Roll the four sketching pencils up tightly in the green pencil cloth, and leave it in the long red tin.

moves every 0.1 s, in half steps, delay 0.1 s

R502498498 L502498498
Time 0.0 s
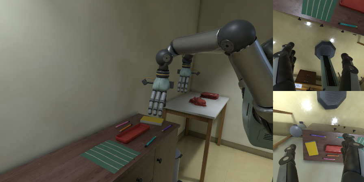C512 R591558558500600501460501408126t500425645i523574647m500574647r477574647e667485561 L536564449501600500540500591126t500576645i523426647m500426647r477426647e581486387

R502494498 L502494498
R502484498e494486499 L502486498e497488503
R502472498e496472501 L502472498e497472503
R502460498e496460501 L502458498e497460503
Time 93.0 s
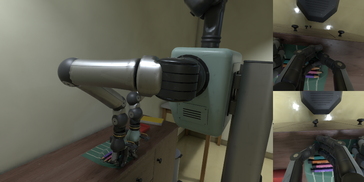C512 R506637471499600498447498415000t500495641i523503643m500511645r477503643e544533525 L490637445500600501447501415000t500504642i523501643m500488647r477502642e452521398

Rt500510495i500498499m500490497
Rr500498500
Rt500510495m500489497
Ri500499500
hold
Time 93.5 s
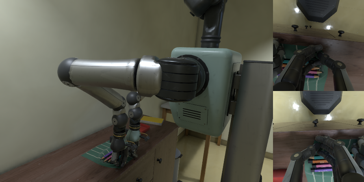C512 R506637471499600498447498415000t500495641i523501643m500510646r477501643e544533525 L490637445500600501447501415000t500504642i523501643m500488647r477502642e452521398

R500496498 L500496500
R498482502t500511495i500499500r500499499 L498482502
R495470503m500488496 L495468503
R493462503i500499500r500498499 L495462503i500501499r500501500
R496470501t500509495i500499500m500487495 L498470502
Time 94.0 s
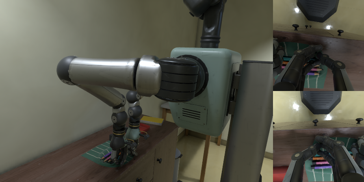C512 R506633472499600498447498415000t500498641i523500643m500512647r477500642e544529526 L489633446500600501447501415000t500503642i523501643m500487648r477502642e452517397

R498486500i500499500 L498486500i500501500
R500496500i500499500 L500496500t500488494
Rm500486495
Ri500499500 Lm500516494
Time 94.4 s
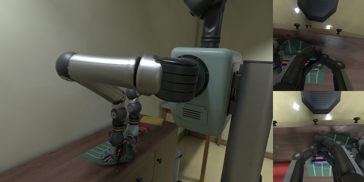C512 R505630472499600498447498415000t500499640i523499643m500512648r477499642e544528526 L488630446500600501447501415000t500503642i523502643m500487648r477502642e452516397

Rt500508496 Lm500517494
R502498498t500508496m500485494 Li500501500
Ri500499500r500499501 L503500497t500488493r500501500
hold
L502500498
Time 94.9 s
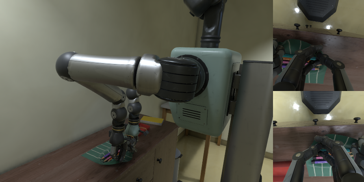C512 R505630472499600498447498415000t500501640i523498643m500512648r477499642e544528526 L489630446500600501447501415000t500502642i523503643m500487648r477503642e452516397

Rr500499500 Lm500518493
Rt500507497i500499500
R500498500 L500498500
R485490511502502500500t500508496m500483493r500499499 L486490509
R466480521 L464480521
R457476527502500500500i500499500r500499500 L455476527e502478500
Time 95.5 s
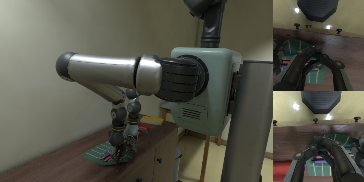C512 R504629473499600499447498416000t500502640i523497643m500513649r477497643e544528526 L487630447500600501447501415000t500502642i523503643m500487648r477503642e452516397

R454478529 L453476528
R456488529e484484488 L454486529
R456498529t500508496r500499500 L454498529
R455512527m500482493 L457514527
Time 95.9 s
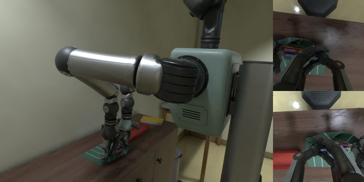C512 R492625480499600499447499415000t500502640i523496643m500513649r477497643e541523525 L476626454501600501447501415000t500502642i523503643m500487648r477503642e452512397

R460524524 L460524524
R476518517t500500499i500506502m500489495r500506502 L473518512t500496496i500494501m500511495r500494502
R496506507t500484503i500519503m500502497r500519503 L489506502500500502500t500512501i500481503m500498497r500481504
R506498501t500472505i500521503m500512498r500526504 L499498496t500524503i500477503m500488498r500473504
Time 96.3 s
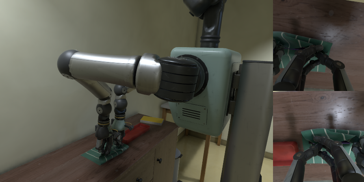C512 R485629485499600499446499416000t500501640i523497643m500513649r477497643e539525523 L469630458501600501447501415000t500502642i523502643m500487648r477502642e453514399

R506498501t500474504i500523502m500513499r500520502 L501496494t500525503i500479502m500485499r500477502
R503498503t500482502i500516501m500512500r500515501 L499496494500500500500t500518502i500485501m500488500r500486501
R503498503500500498500 L499498496t500509501
R505498503 L499500496m500499500
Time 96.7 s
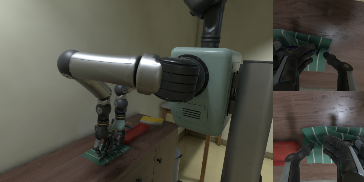C512 R486629486499600499447499415031t500475645i523524646m500524647r477523647e540525523 L468629457500600500447500415034t500526645i523476646m500474646r477475646e452514398

R503498505t500498500 L497498495t500501500
R490490516 L482490500
R474482531 L461480508
R462482539 L448482519
